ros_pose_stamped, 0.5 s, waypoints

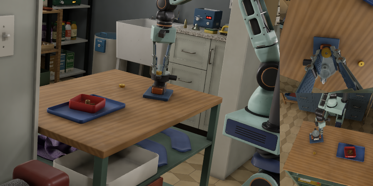R 504 64 1012, 1 -1 -100, 64 77 0, 26. Base. Camera -704 1561 1469, 63 -72 -28, -73 -67 10
pose: {position: {x: 0.5044, y: 0.0641, z: 1.0117}, orientation: {x: 0.341, y: 0.940, z: -0.002, w: 0.004}}
gripper: {position: 0.0257}
base: {forward: 0.0000, left: 0.0000, turn_left: 0.000}

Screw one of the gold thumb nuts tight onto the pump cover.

pose: {position: {x: 0.5044, y: 0.0635, z: 1.0120}, orientation: {x: 0.346, y: 0.938, z: -0.001, w: 0.005}}
gripper: {position: 0.0358}
base: {forward: -0.0001, left: -0.0002, turn_left: 0.000}
